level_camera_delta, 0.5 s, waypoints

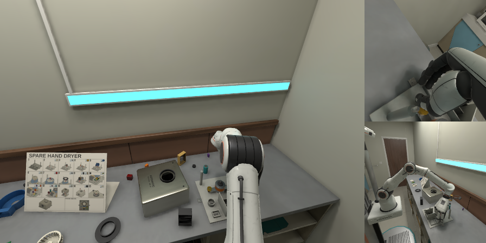R 312 730 596, 0 100 0, 67 0 -74, 23, tips 23 48 175, 33 92 178, 9 92 178, -14 57 94, -30 55 84. Base. Camera 776, 0 47 88, 100 0 0

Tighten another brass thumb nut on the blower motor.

R497501485500500500508t494492502i500500500m500500500r500500500l500500500 B500500500
